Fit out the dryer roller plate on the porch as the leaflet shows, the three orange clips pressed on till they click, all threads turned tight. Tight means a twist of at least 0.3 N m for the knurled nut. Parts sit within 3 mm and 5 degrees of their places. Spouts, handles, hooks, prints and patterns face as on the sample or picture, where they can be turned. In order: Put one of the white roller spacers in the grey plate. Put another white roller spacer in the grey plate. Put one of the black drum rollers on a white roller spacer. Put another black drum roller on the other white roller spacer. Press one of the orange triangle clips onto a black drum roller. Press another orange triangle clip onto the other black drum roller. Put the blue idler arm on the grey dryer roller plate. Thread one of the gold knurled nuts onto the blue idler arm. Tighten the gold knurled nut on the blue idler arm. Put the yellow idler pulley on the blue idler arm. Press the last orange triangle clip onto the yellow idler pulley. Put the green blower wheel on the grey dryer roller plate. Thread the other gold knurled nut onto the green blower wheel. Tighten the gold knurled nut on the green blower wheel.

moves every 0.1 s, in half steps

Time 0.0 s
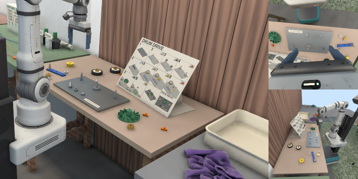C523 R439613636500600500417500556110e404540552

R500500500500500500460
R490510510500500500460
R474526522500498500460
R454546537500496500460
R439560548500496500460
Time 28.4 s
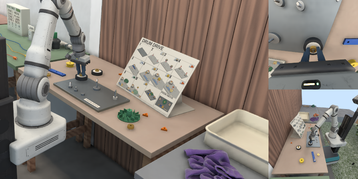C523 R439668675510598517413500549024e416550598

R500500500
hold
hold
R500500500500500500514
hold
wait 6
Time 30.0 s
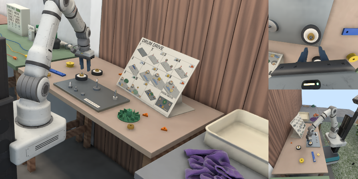C523 R444663687507599513413500548038e418553604

R537498590488500505500
R538500589489500507500
R538502589491500505500
R538504586491500505500
R535508581491500505500
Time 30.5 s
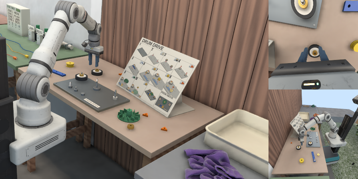C523 R453663710502600503412500548038e426569624

R527516564493500505500
R518520544496500502500
R508514522
hold
hold
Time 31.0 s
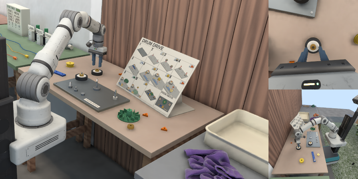C523 R456666717500600500412500548038e430581634

hold
hold
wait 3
R503516503
R505532507
R506542505
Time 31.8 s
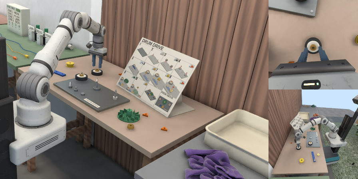C523 R457669718500600500412500548038e430583634

R503536503
R500520500
R500508500
hold
hold
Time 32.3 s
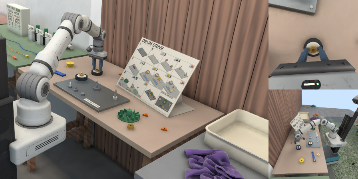C523 R457674719500600500412500548038e431585636

hold
R498498499500500500462
hold
R500500500
hold
R500500500
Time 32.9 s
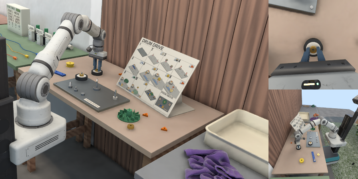C523 R457674718500600500412500548023e430585636

hold
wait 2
R506482484500502500500
R514462465500504500500
R525452432500506500500
R533462410500506500500
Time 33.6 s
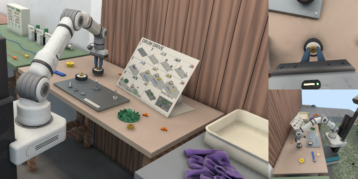C523 R460668712500600500414500550022e431578630

R537472398500508500500
R538476394500508500500
R540478393500508500500
R540478393499508502500
R540478393499510502500
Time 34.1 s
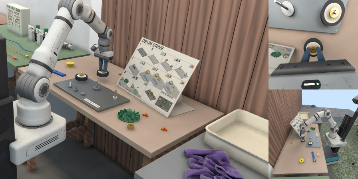C523 R469663685500600501417499556022e433561612

R540478393498510499500
R538480391498508499500
R538480391498508499500
R540480393499508502500
R540478393499508502500
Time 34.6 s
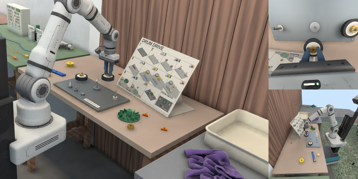C523 R478658661500600501422500562022e433551594

R540478393500508500500
R538480394498510499500
R538482394498510499500
R537488398497508500500
R530498416498506499500
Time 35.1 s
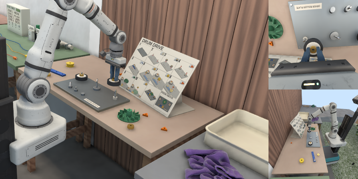C523 R489653631500600501427500568022e431546579

R523510441
R511510471500502500500
hold
hold
hold
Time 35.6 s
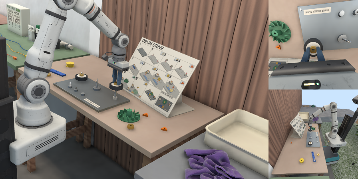C523 R491655624500600500428500570022e431545576

R500500500
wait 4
R500512500
R498524499
R498528499
R500522500
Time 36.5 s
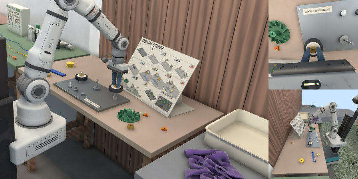C523 R491658623500600500428500570022e433546577

R501516498
R501512498
R500506500
hold
hold
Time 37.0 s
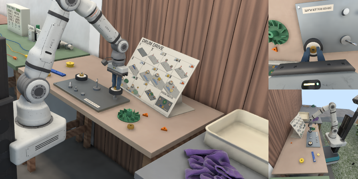C523 R491661623500600500428500570022e434546578

hold
R500518500
R500536500
R500538500
R500524500
R500510500
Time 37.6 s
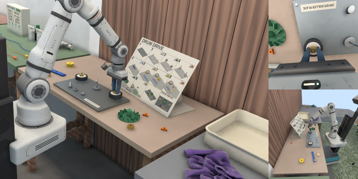C523 R491668623500600500428500570022e437548581

hold
hold
R500500500500500500515
hold
hold
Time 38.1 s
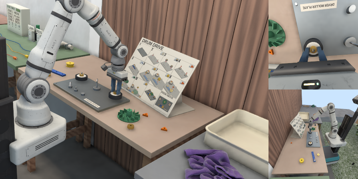C523 R491668623500600500428500570030e437548581

hold
hold
hold
R504476495
R513456487500502500500
R536448470500506500500
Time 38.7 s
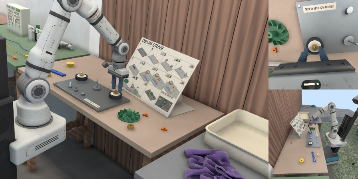C523 R493663622500600501429500570037e436547579

R557460453500508500500
R575480440500510500500
R580496434498510499500
R582510433497510500500
R580514434500508500500
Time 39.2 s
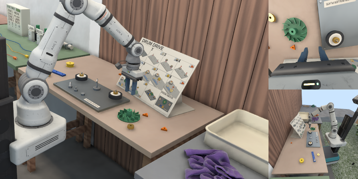C523 R512660607500600500435500576037e442549574

R579516433500508500500
R579518433498508499500
R575528438498510499500
R569538445498510499500
R548544461
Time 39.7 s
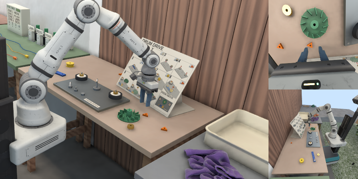C523 R531667592500600500441500581037e456555571

R526544478500504500500
R509528492
hold
R500500500
hold
hold
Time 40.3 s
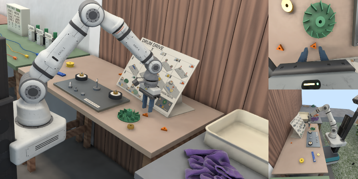C523 R533672590500600500442500581037e461558571

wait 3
R500516500
R500532500
R500540500
R498532499
R498520499
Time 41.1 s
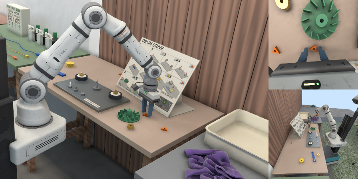C523 R533678590500600500442500581037e464561572

hold
hold
hold
R500498500500500500463
hold
hold
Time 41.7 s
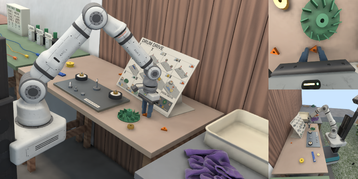C523 R533679590500600500442500581028e465561572

R500500500
hold
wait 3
R487478510500504500500
R472456521500512500500
R448442540500520497500
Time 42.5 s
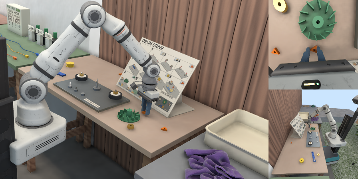C523 R531677591500600500444500583024e461558572

R430446556500528500500
R417450566500532500500
R414454569502534501500
R411456569502532501500
R411458569502532501500
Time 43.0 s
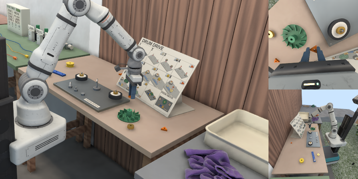C523 R510663607501600500469500595024e444549575

R413460568500532500500
R417464566502532501500
R431480555502526501500
R448496540502526501500
R474504522502556501500
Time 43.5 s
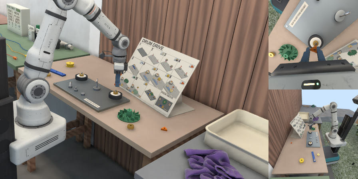C523 R493656621501600500491500600024e431545576

R491502508502592501500
R500502500500614500500
R500500500500612500500
R500500500500574500500
hold
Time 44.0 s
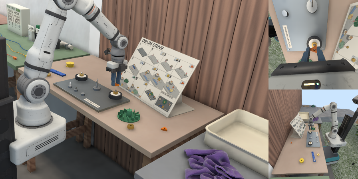C523 R490657623500600500568500573024e431545576

hold
hold
R500500500500500500500
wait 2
R502514501
R502528501
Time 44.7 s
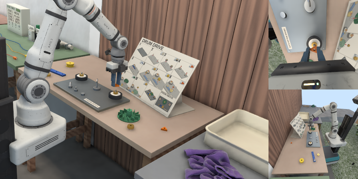C523 R491658623500600500570500572024e431545577

R500532503
R499526502
R498518499
R500514500
R500512500
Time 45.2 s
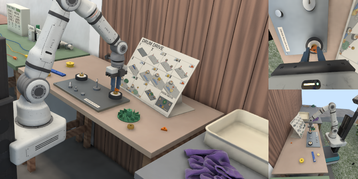C523 R491664623500600500570500572024e434547579

R500512500
hold
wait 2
R500512500
R500520500
R500526500
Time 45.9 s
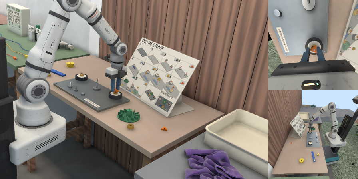C523 R491665623501600500569499572024e435547580

R500530500
R500534500
hold
R500524500
R500512500
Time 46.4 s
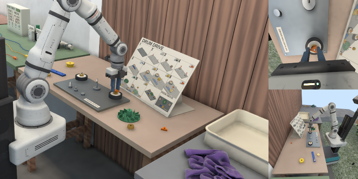C523 R491665623500600500569499572024e435547580

R500504500
R500496500
R500494500
hold
hold
R500494500500500500514
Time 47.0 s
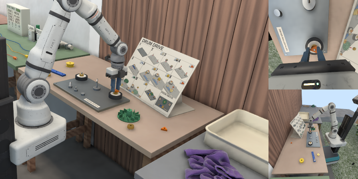C523 R491665623500600500569500572024e435547579

hold
hold
hold
hold
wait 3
R493486518501504498500
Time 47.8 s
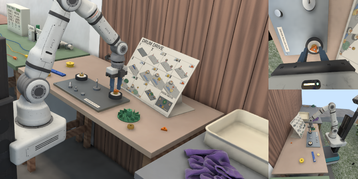C523 R491664623500600500569500572038e435547579

R487472541503508500500
R478474570503514500500
R473488592504518501500
R469502607506522502500
R466506610507522501500
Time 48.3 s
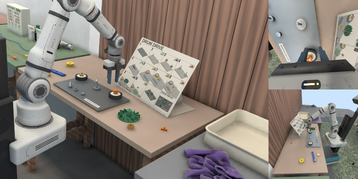C523 R485660641500600503578498563038e433548585

R465510608507522501500
R465510608507522501500
R465510608507522504500
R468508608507522504500
R468508608507522501500
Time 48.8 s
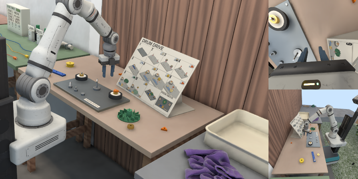C523 R477662668499600508589497546038e434554599

R469510609507522501500
R476510610507522504500
R492510610507522504500
R513510607507522504500
R533510605507522504500
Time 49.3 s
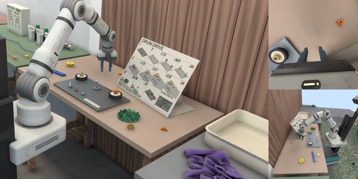C523 R473665696499599513596497528038e436565615

R553510596507522504500
R567510589507522504500
R574512580507522504500
R572516573506522502500
R559522557504516501500
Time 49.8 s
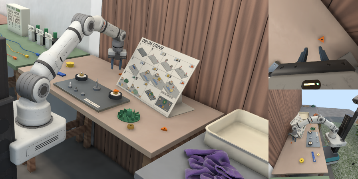C523 R489668718499598518600499509038e446585630

R539524540504510501500
R519516521
R508506506
hold
R500498497500502500500
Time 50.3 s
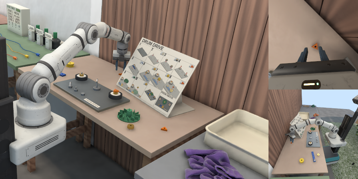C523 R494671723499598520600500504038e450594633

R500500500
hold
hold
hold
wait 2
R503514503
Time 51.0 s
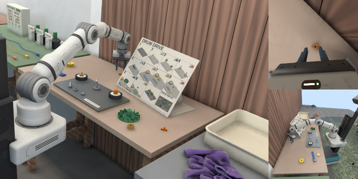C523 R494671723499598520600500503038e450594634

R508528506500498500500
R508538506
R503532503
R498518499
hold
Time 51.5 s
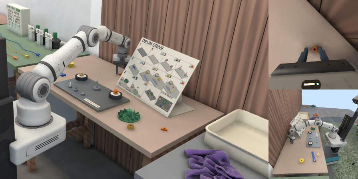C523 R495678724499598520600500504038e451599635

R500500500
hold
hold
R500500500500500500462
hold
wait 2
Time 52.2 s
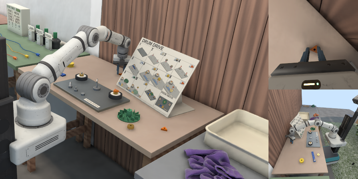C523 R495678724499598520600500504025e451599635

hold
hold
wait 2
R488478490500496500500
R474460475500490500500
R449448455500480500500
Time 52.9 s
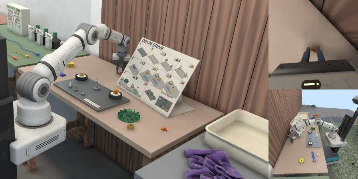C523 R493675722499598520600500507023e449594633

R430454440498474499500
R418460432497468500500
R414464429497468500500
R415470427497468500500
R415470427499468502500
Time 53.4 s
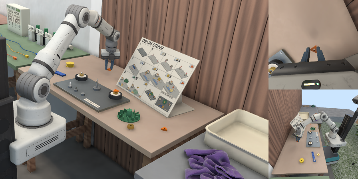C523 R474665706495598518595499532023e438570620

R415470427499466502500
R415470427499466502500
R414468429499468502500
R414468429499468502500
R417472428499468502500
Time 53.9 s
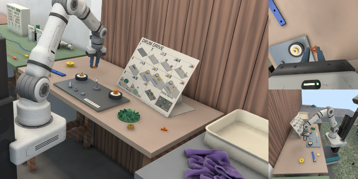C523 R452658687489598516582500558023e426555605

R420478431500468503500
R435492444500476503500
R452504460500484500500
R475508480500492500500
hold
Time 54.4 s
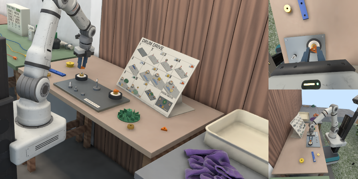C523 R437656675486598514570499572023e419548594

hold
hold
hold
hold
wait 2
R500514500
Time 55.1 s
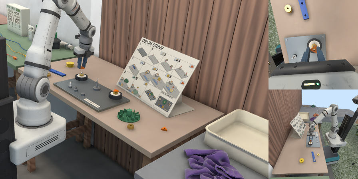C523 R438656675486598514570500572023e419548594

R500528500
R502532501
R502524501
R500518500
R500514500
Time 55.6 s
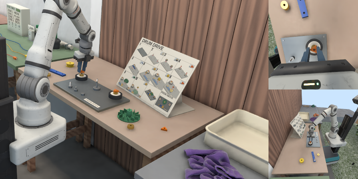C523 R438663675486598514570500572023e420550597

R500514500
R500512500
hold
hold
R500512500
R500518500
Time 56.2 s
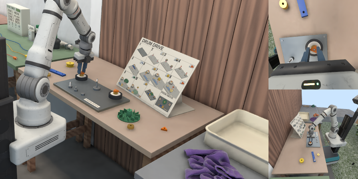C523 R438664675486598514570499572023e421550598

R500526500
R500532500
R500534500497500500500
hold
R500524500
